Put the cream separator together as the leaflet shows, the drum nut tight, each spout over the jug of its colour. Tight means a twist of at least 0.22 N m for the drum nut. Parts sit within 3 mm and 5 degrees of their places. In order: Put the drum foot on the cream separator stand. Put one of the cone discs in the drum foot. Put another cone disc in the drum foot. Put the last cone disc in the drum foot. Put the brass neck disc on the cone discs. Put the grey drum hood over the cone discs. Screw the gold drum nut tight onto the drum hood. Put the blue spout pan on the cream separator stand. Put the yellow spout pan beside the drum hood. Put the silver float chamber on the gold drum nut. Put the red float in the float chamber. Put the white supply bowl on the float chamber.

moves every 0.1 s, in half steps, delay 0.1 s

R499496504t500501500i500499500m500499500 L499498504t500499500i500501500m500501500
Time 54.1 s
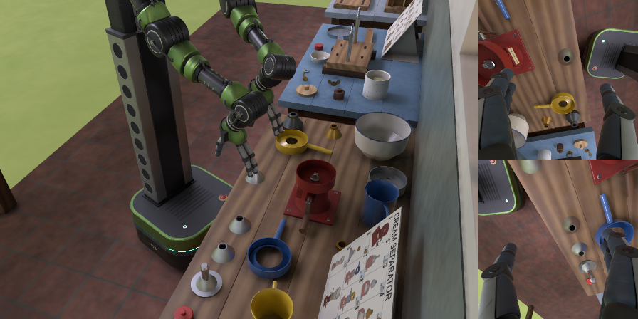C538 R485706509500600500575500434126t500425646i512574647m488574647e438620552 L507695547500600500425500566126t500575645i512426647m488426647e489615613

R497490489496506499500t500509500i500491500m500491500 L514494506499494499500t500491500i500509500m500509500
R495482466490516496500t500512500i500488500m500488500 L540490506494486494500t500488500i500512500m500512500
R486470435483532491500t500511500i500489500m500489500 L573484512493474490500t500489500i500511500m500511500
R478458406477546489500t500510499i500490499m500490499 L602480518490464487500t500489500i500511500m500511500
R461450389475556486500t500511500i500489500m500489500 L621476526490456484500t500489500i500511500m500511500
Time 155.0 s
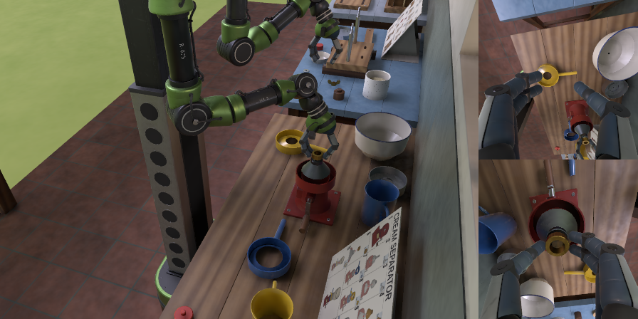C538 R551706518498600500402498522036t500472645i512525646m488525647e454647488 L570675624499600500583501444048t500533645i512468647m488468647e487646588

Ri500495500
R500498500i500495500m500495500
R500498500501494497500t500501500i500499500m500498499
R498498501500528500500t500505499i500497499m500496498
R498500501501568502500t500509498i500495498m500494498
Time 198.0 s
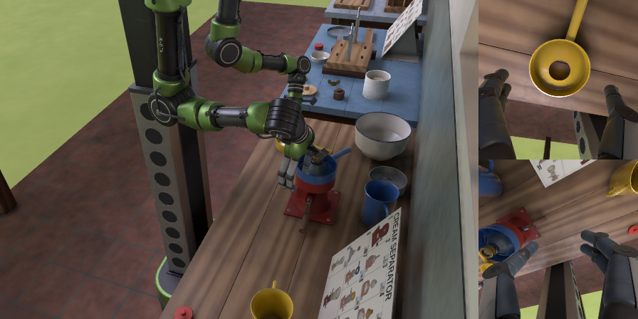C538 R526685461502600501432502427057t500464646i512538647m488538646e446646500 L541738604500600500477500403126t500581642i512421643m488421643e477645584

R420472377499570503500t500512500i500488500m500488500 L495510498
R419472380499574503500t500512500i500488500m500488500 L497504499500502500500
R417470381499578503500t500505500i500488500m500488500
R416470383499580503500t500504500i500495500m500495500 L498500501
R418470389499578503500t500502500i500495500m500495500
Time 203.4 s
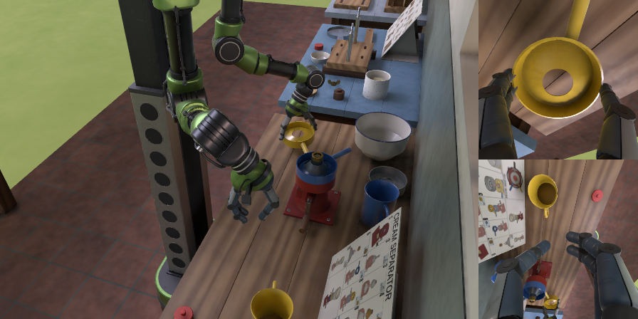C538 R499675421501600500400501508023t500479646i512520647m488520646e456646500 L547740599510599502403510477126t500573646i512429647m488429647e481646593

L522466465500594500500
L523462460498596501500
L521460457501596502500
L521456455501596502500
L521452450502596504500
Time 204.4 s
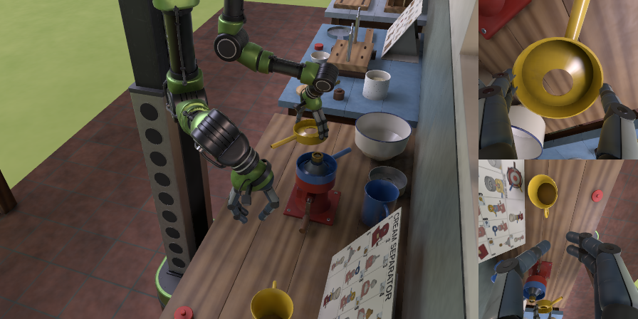C538 R499675421501600500400501508023t500479646i512520647m488520646e456646500 L555722579503600493454507589126t500573646i512429647m488429647e484646599

L505424416503596501500
L501420407504596500500
L498416399504594500500
L493414393504594498500
L491414387504590498500
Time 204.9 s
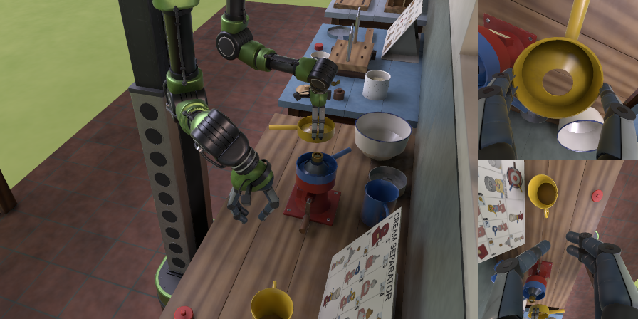C538 R499675421501600500400501508023t500479646i512520647m488520646e456646500 L557707561499600496519504598126t500573646i512429647m488429647e488646601

L488418382504586498500
L486422376502582499500
L482432371502578499500
L481446368501574497500
L481474369501570497500
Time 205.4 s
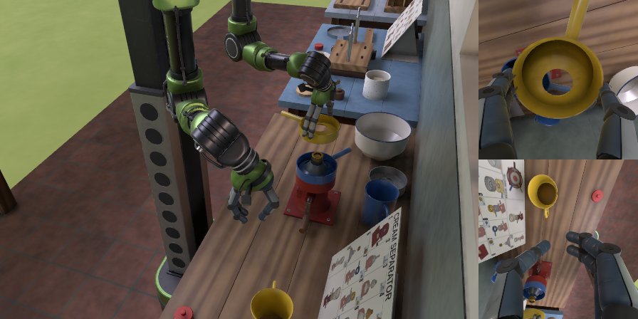C538 R499675421501600500400501508023t500479646i512520647m488520646e456646500 L555692537498600499570502571126t500573646i512429647m488429647e495647594

L481508380499564498500
L484544414500546500500
L489568453500528500500
L495570483
L497560497
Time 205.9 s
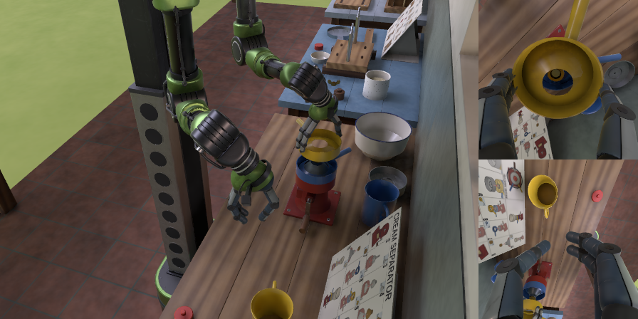C538 R499675421501600500400501508023t500479646i512520647m488520646e456646501 L552697518500600501591500542126t500573646i512429647m488429647e499647587

L499542503
L499528503
hold
hold
hold
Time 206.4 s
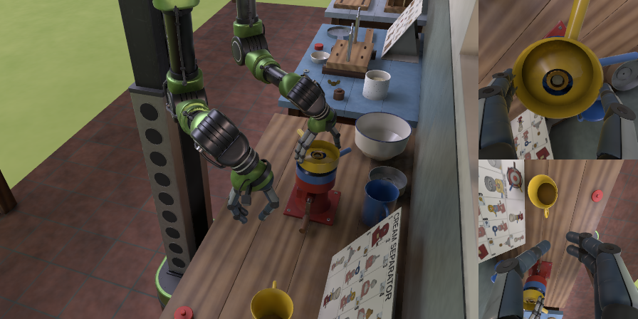C538 R499675421501600500400501508023t500479646i512520647m488520646e456646501 L552704517500600501591500542126t500573646i512429647m488429647e499647587

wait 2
L497500503
L497506503502502499500t500467506m500528505
L498510505503502501500
L498512505
L497512503503500501500
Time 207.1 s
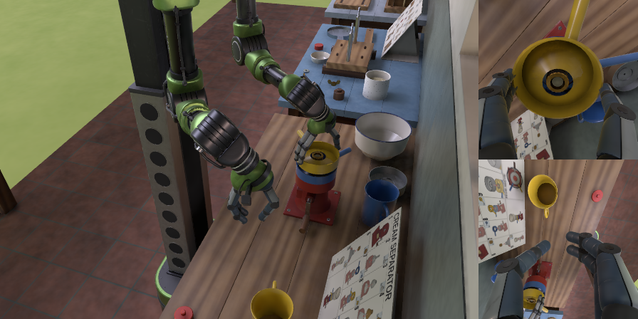C538 R499675421501600500400501508023t500479646i512520647m488520646e456646501 L552706518499600501591500541126t500573646i512429647m488429647e499647587

L497512503
L497512503
L499512503
L499508503
hold
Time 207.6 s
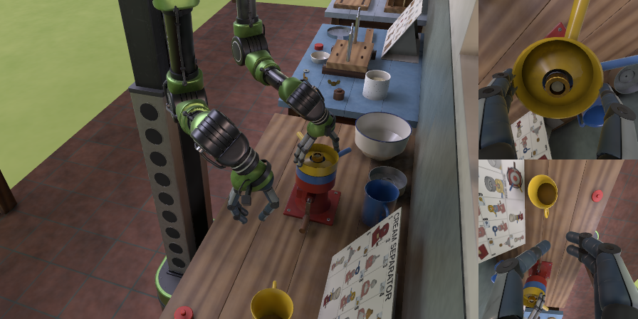C538 R499675421501600500400501508023t500479646i512520647m488520646e456646501 L552709518499600502591500541126t500573646i512429647m488429647e499647587

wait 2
Lt500484505i500513504m500514504
Lt500500501i500500501m500500501
Lt500501500i500499500m500499500
Lt500502499i500498499m500498499
Lt500503498i500497498m500497498
Lt500505497i500495497m500495497
L498500501i500495497m500495497
Lm500496498
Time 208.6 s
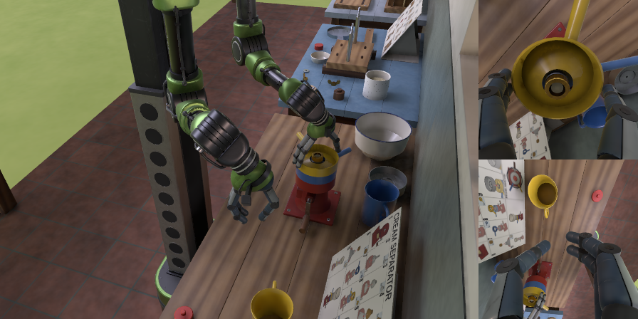C538 R499675421501600500400501508023t500479646i512520647m488520646e456646500 L552709518499600502591500541126t500580643i512423644m488422644e499647587

L498496501i500498499
L499474503m500499500
L504452505t500501499i500498499m500499499
L534444514m500499500
L568448524500502500500
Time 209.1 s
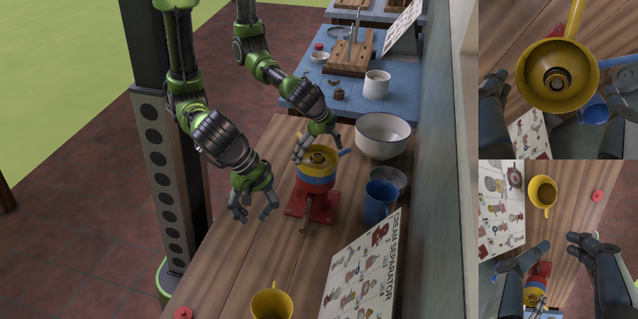C538 R499675421501600500400501508023t500479646i512520647m488520646e456646500 L553704518499600502591500541126t500581642i512420643m488420643e499647587

L603462536500504500500
L625476542499504498500
L636490548499504498500
L641500548499504498500
L643512548499504498500
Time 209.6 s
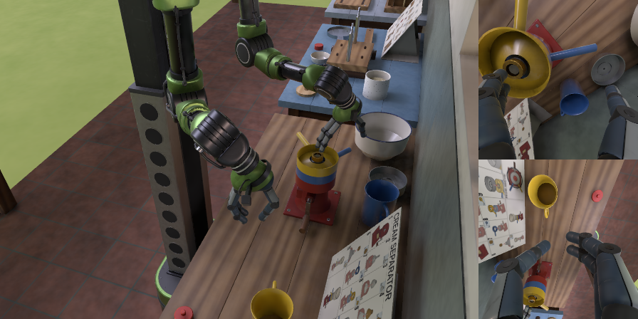C538 R499675421501600500400501508023t500479646i512520647m488520646e456646500 L577699526499600502592501539126t500582641i512419643m488419643e505646583

L642522546498506496500
L641532544
L639538538498506496500
L633540534
L622538528499504498500
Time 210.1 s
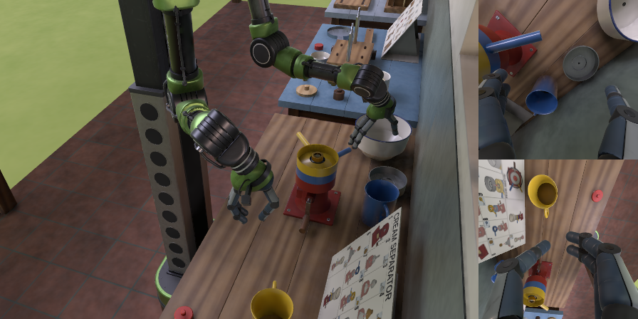C538 R499675421501600500400501508023t500479646i512520647m488520646e456646501 L605705534499600501593500536126t500582641i512419643m488419643e519643577

L598528523499504498500
L570518517
L543510510
L525506507498502496500
L512502504
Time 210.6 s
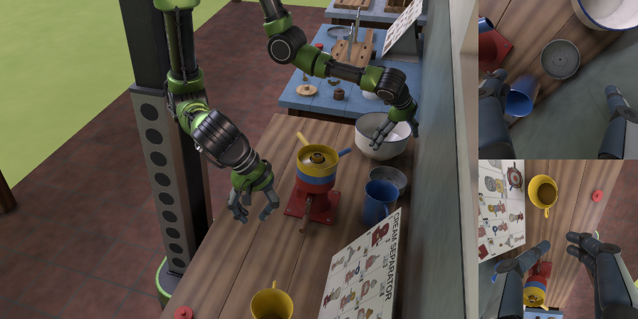C538 R499675421501600500400501508023t500479646i512520647m488520646e456646501 L619709537500600501594500534126t500582641i512419643m488419643e529638574

hold
hold
hold
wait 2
R498502501 L496502502
R498514501e501514497 L496514502e502512499
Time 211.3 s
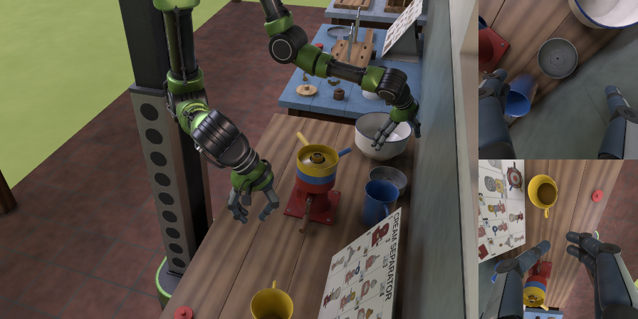C538 R499675421501600500400501508023t500479646i512520647m488520646e456646501 L620710537501600500594499533126t500582641i512419643m488419643e530638574

R498530501e501532497 L498530501e504530498
R499548503e499548498 L499548503e504546498
R499562503e498554501 L501562502e506552498
R499564503e499556503 L499564503e506554498
R499560503e500556500 L498560501e504554498
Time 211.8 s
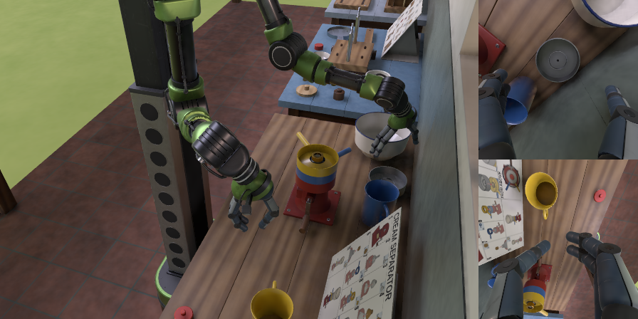C538 R499684421501600500400501508023t500479646i512520647m488520646e456654501 L620719537500600501594499533126t500582641i512419643m488419643e530646574

R496558502e500556500 L498558501e504554498
R496554502e501556497 L498554501e502554499
R498554501e501556497 L498554501e502554499
R498554501e501556497 L499552503e502554499
R498552501e501556497 L499552503e502554499
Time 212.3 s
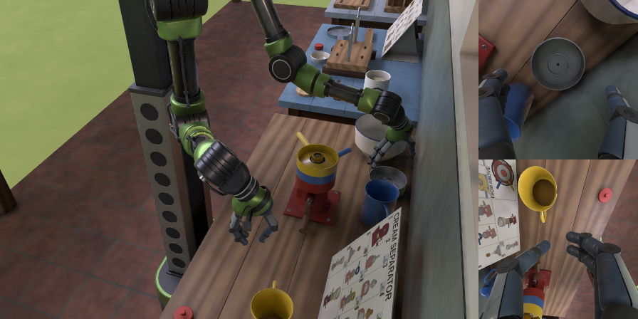C538 R499696421501600500400501508023t500479646i512520647m488520646e456665501 L620731537501600500594499533126t500582641i512419643m488419643e530657574

R499548503e500556496 L499548503e502556499
R499536503e501552493 L498536501e500552500
hold
hold
hold
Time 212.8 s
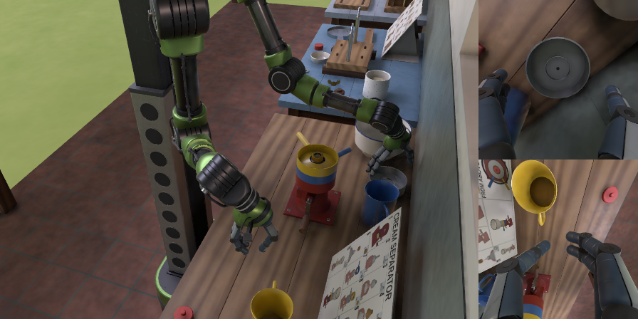C538 R499702421501600500400501508023t500479646i512520647m488520646e456674501 L620737537501600500594499533126t500582641i512419643m488419643e530666574

hold
L497516503499500503500
L497534503
L495552504
L497562503t500498501i500504502m500506503
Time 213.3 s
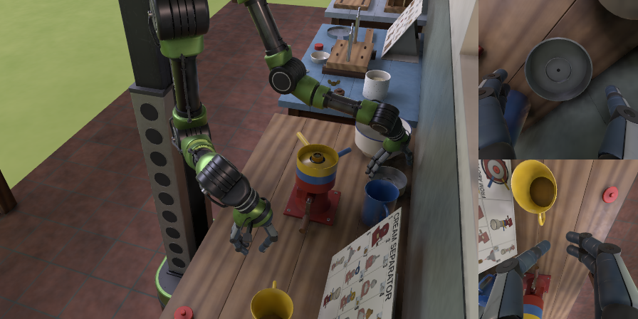C538 R499703421501600500400501508023t500479646i512520647m488520646e456674501 L620742537499600500594500533126t500582641i512419643m488419643e531666574

L496560502t500498502i500504503
L496550502t500498502i500504503m500506503
L498532501t500497502i500504503m500505502
Lt500494503i500507502m500505501
Lt500494502i500508501m500506500
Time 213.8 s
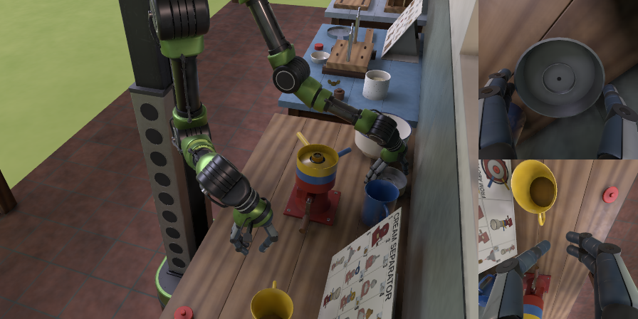C538 R499703421501600500400501508023t500479646i512520647m488520646e456674501 L620751537499600500594501533126t500578644i512425647m488427647e533664572

L498500501500498500500t500497501m500505500
L496500502t500497501i500501500m500503501
Lt500487505i500508504m500509504
Lt500477507i500515505m500516505
Lt500475507i500518505m500520505
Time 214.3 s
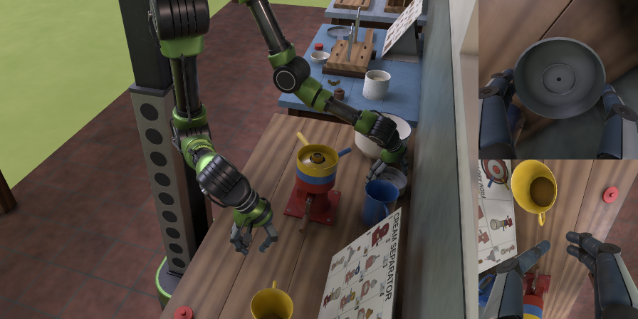C538 R499703421501600500400501508023t500479646i512520647m488520646e456674501 L620751537500600500594500534126t500575645i512429647m488430647e533664572

Lt500474507i500520504m500521504
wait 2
L499480503i500518504
L497454503
L496420500
L488396496
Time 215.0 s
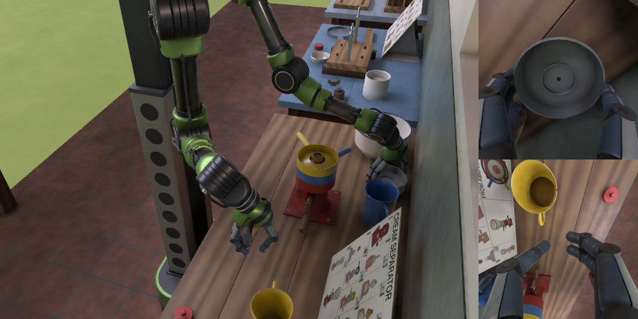C538 R499703421501600500400501508023t500479646i512520647m488520646e456674501 L619746538499600500594500534126t500574645i512430647m488430647e531665573

L474378489499502498500
L460370486500506500500
L447368481500508500500
L435370479500508500500
L426376476498508501500
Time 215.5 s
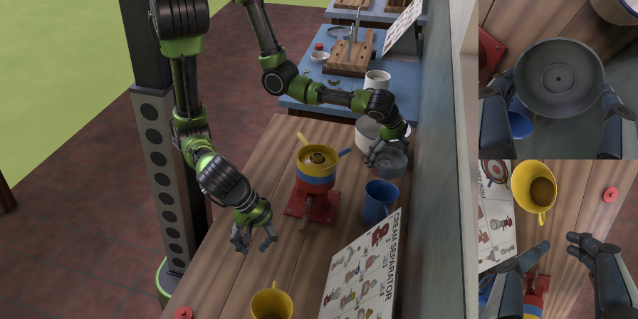C538 R499703421501600500400501508023t500479646i512520647m488520646e456674501 L612721534500600500595500531126t500574645i512430647m488430647e523669576

L417382478499510503500
L407388478501512502500
L398396479501512502500
L390406478501514502500
L381420477501516502500
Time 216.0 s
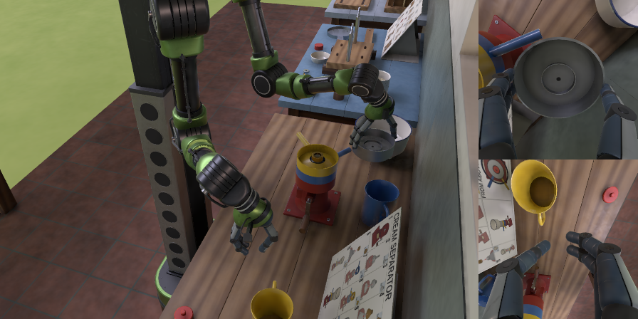C538 R499703421501600500400501508023t500479646i512520647m488520646e456674501 L594699530500600500597500524126t500574645i512430647m488430647e514672578

L373436474500518500500
L366450473500520500500
L362466468501522502500
L363480465501524502500
L370494462499526503500
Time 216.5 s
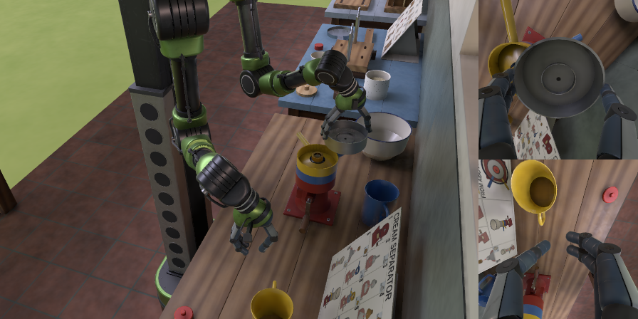C538 R499703421501600500400501508023t500479646i512520647m488520646e456674501 L568690523501600500599499510126t500574645i512430647m488430647e504674583

L384506463499524503500
L415516472498518501500
L447524481500512500500
L475524491
L488518496
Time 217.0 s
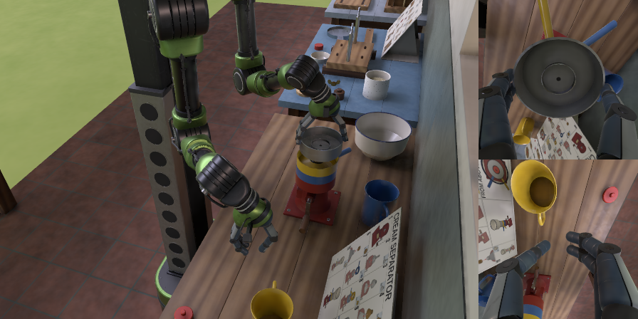C538 R499703421501600500400501508023t500479646i512520647m488520646e456674500 L552693518500600500600500498126t500574645i512430647m488430647e499675587

L496510500
hold
L498500501498500501500
hold
Lt500476506i500520504m500521504
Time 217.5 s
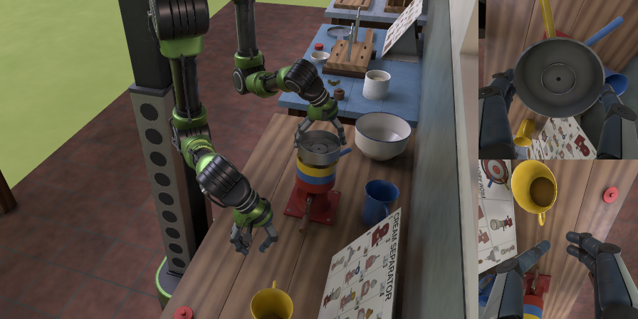C538 R499703421501600500400501508023t500479646i512520647m488520646e456674501 L552694517500600499600500498126t500574645i512430647m488430647e498675588

L499498503
hold
hold
L497498503
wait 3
L499498503
L499502503
L499506503502500499500
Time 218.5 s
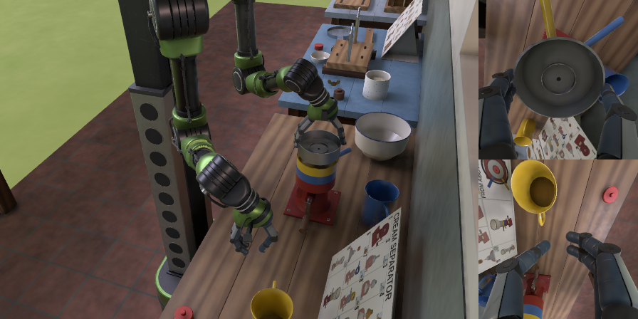C538 R499703421501600500400501508023t500479646i512520647m488520646e456674501 L552694518500600499600500498126t500574645i512430647m488430647e498675588

L496512502
L496512502
L498514501
L499514503
L499514503
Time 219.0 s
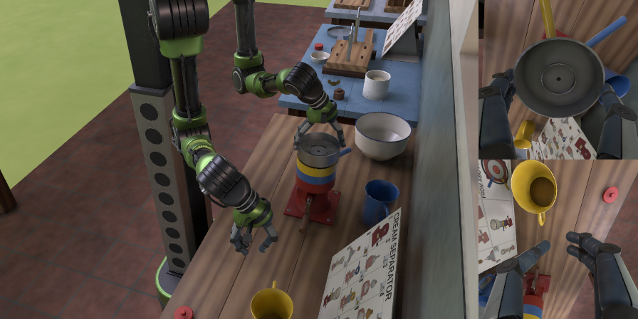C538 R499703421501600500400501508023t500479646i512520647m488520646e456674501 L551697518500600500600500498126t500574645i512430647m488430647e498675589

L499512503
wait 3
L498500501t500485505i500513503m500514503
Lt500497501i500503501m500503501
Lt500501500i500499500m500499500
Lt500502499i500498500m500498500
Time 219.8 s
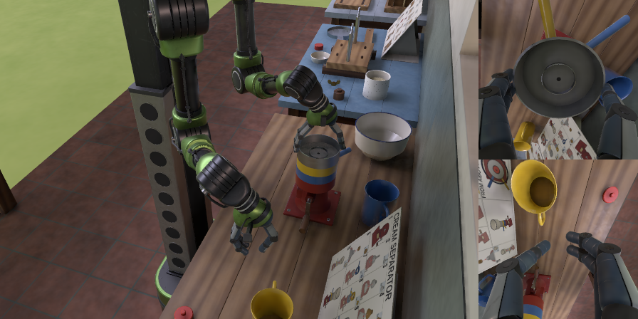C538 R499703421501600500400501508023t500479646i512520647m488520646e456674501 L552699518500600500600500498126t500577644i512427647m488427646e498675590

Lt500503499i500497500m500497500
Lt500504498i500495498m500494498
Lt500505497i500494497m500493497
Lt500502498i500495497
R496500502 L497496503
R480514498 L497476503i500498499
R459530495 L499454509500498500500t500498501i500503502m500504502
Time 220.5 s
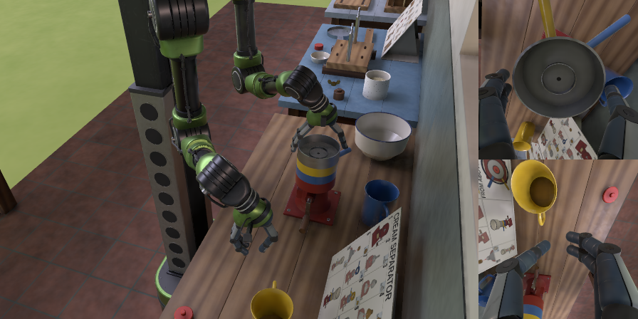C538 R499703421501600500400501508023t500479646i512520647m488520646e456674501 L551699518500600500600500498126t500581642i512421644m488421644e498675589

R433552490 L507446543500486500500t500491504i500511503m500512503
R414568485 L516454582500472500500
R400580482501498502500 L522470618500460500500t500492503i500510502m500510502
R394584483 L527482636500452500500t500488501i500513500m500513500
R394588483 L529492646502446499500t500487500i500512500m500512500
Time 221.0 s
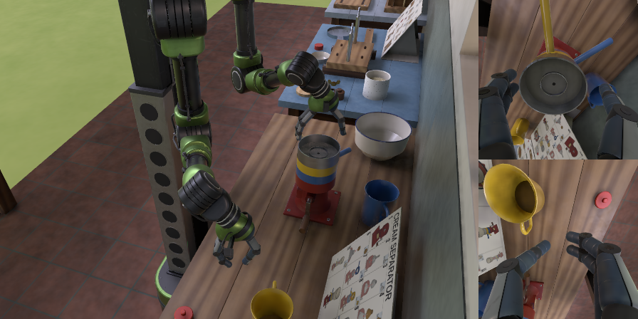C538 R484715418501600500400501508023t500479646i512520647m488520646e458674504 L554691530500600500599500513121t500572646i512433647m488433647e495675594

R393588481 L530498648502442499500t500489500i500511500m500512500
R392590479 L530506648502440499500t500489500i500512500m500512500
R391588477 L530510648502440499500t500489500i500512500m500512500
R398580479 L532514647502440499500t500489500i500512500m500512500
R411570482 L530516648502440499500t500489500i500512500m500512500
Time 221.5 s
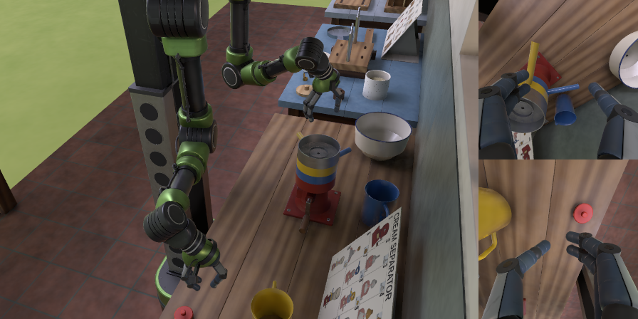C538 R463733413501600500400501507023t500479646i512520647m488520646e461674498 L560691559500600499587501550083t500552646i512452647m488453647e487674601

R430554487 L530520648502440499500t500489500i500512500m500512500
R451538492 L528524648502440499500t500489500i500512500m500512500
R470524495 L526528649502442499500t500488500i500512500m500512500
R481514497 L524530650504444498500t500488500i500512500m500512500
R488506498 L522530649504448498500t500488500i500507500m500505500
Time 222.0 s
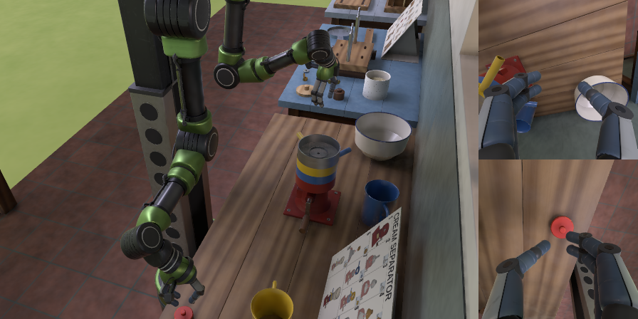C538 R451742411500600500400500507023t500479646i512520647m488520646e460675493 L566695588500600499560501580049t500536646i512470647m488470647e481674598

L519530648502452499500t500489500i500505500m500505500
L514528641502456499500t500494500i500504500m500504500
L509524628502462499500t500497499m500503499
L505520602504470500500t500493497i500508498m500507498
L502514575503478501500t500499500i500501500m500501500
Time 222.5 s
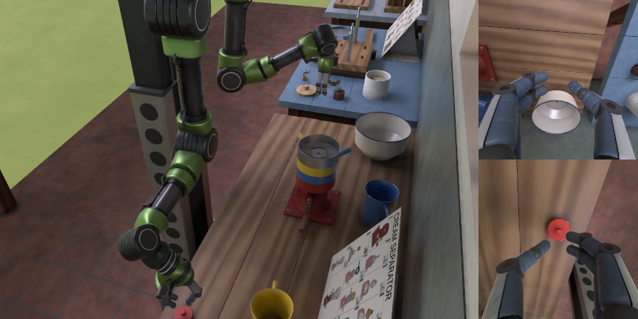C538 R450743410500600500400500507023t500479646i512520647m488520646e460675493 L569701615500600499532501595029t500524645i512478647m488478646e483674593

L501508549
L499504530502492499500
hold
hold
hold
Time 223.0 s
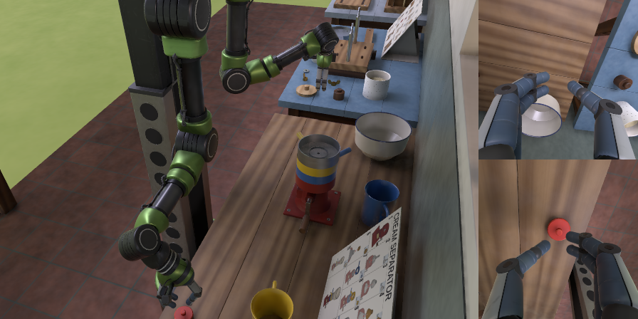C538 R450743410500600500400500507023t500479646i512520647m488520646e460675493 L570702623500600500524500597027t500523646i512479647m488479646e485674592

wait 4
L500500500
hold
hold
R500514500 L498500501
R500530500
R502548499
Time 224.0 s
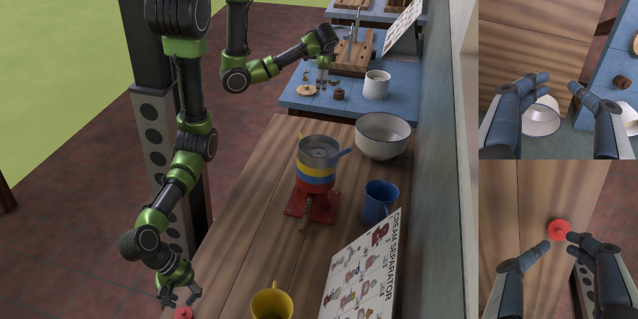C538 R451745410500600500400500507023t500479646i512520647m488520646e460675492 L570702623500600500524500597027t500523646i512479647m488479646e485674592

R501558502t500504500i500496500m500496500
R501554502t500505500i500495500m500495500
R498546501t500505500i500495500
R500528500t500505500i500495500m500495500
R500514500500498500500t500505500i500495500m500495500
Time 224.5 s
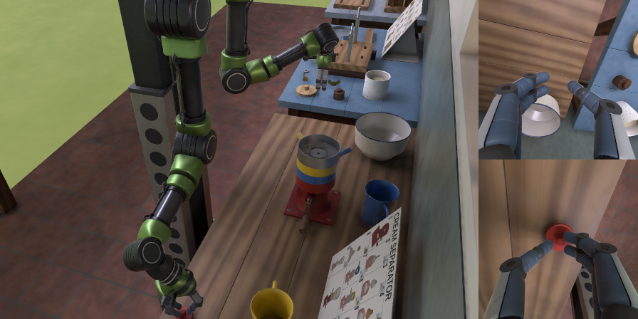C538 R451754410500600500400500507013t500485646i512515647m488515646e459675490 L570702623500600500524500597027t500523646i512479647m488479646e485674592

Rt500505500i500495500m500495500
Rt500505500i500495500m500495500
R498500501t500501500i500495500m500499500
Rt500502499i500499499m500499499
Rt500505497i500497498m500496498
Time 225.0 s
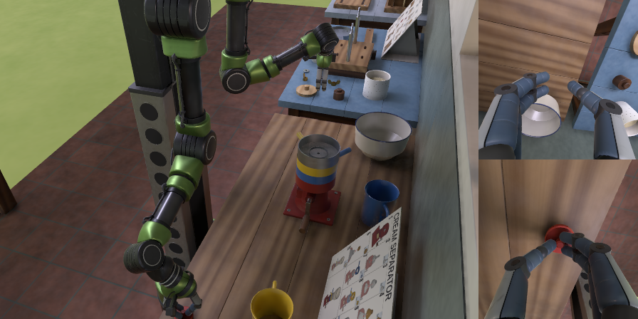C538 R451755410500600500400500506005t500488646i512510647m488511647e459675490 L570702623500600500524500597027t500523646i512479647m488479646e485674592

Rt500507497i500497498m500495498
Rt500505498m500496499
hold
Rt500504499
hold
R499496503
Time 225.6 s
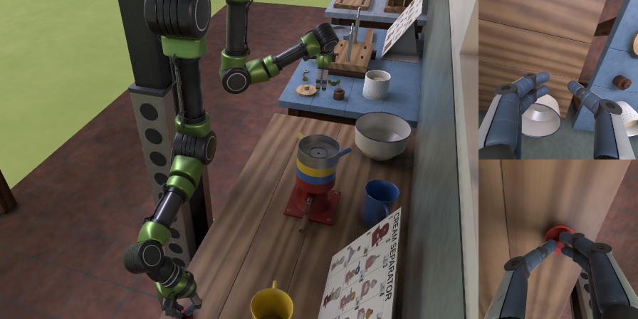C538 R451755410500600500400500506004t500490645i512510646m488511647e459675490 L570702623500600500524500597027t500523646i512479647m488479646e485674592

R499478503
R504456505500498500500
R527440513500488500500t500505498i500496499m500495498
R556430527500478500500
R584428541500468500500
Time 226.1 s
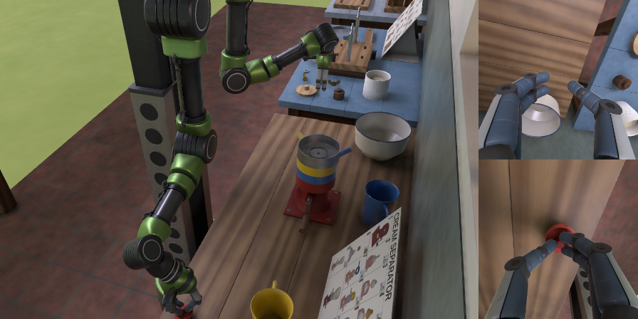C538 R453749411500600500400500503004t500490645i512510647m488511647e460675493 L570702623500600500524500597027t500523646i512479647m488479646e485674592

R598426551500464500500i500496498
R605426557499458498500t500506498i500495498m500495498
R607426560499456498500
R608426564499456498500
R607426567502456499500
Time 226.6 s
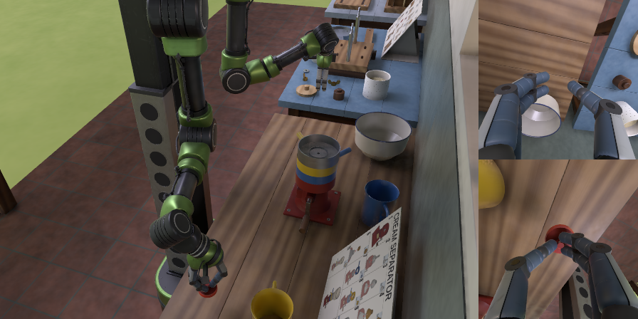C538 R473734421499600499403499477003t500490645i512510646m488511647e459674505 L570702623500600500524500597027t500523646i512479647m488479646e485674592

R606428569502456499500
R603428572501456497500
R603430577501458497500
R601430578501458497500
R599430583501462497500
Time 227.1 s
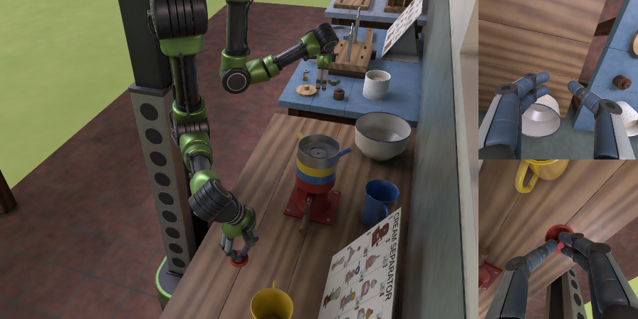C538 R494720435499600499414499449003t500490645i512509646m488511647e452673509 L570702623500600500524500597027t500523646i512479647m488479646e485674592

R597432586501464497500
R595434589502468499500
R593436592502470499500
R590436595504474498500
R590438599503476497500
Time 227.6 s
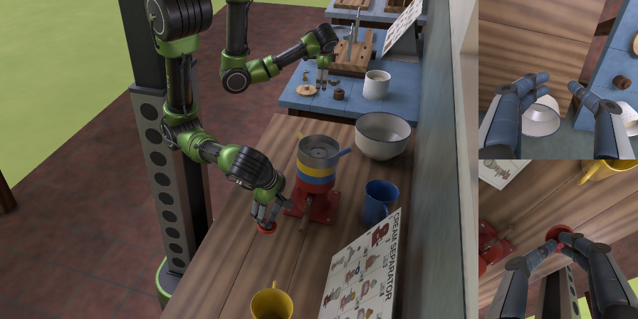C538 R513706453499600499428498431003t500490645i512509646m488511647e446673503 L570702623500600500524500597027t500523646i512479647m488479646e485674592

R587442603503480497500
R585446608501486497500
R580448612502490499500
R579450615
R574454619
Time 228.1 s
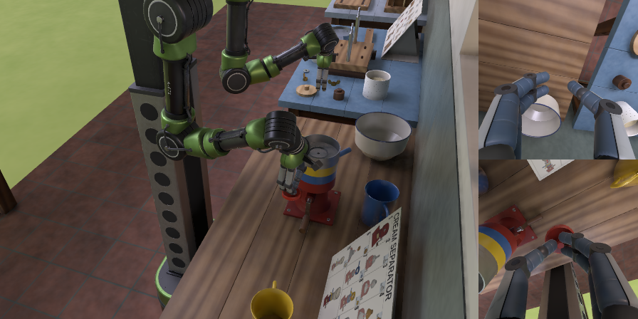C538 R530695474499600498437498423003t500490645i512509646m488511647e449674494 L570702623500600500524500597027t500523646i512479647m488479646e485674592

R573458621503502497500
R569464627503504497500
R566470631503508497500
R561476633501512497500
R554484633502514499500
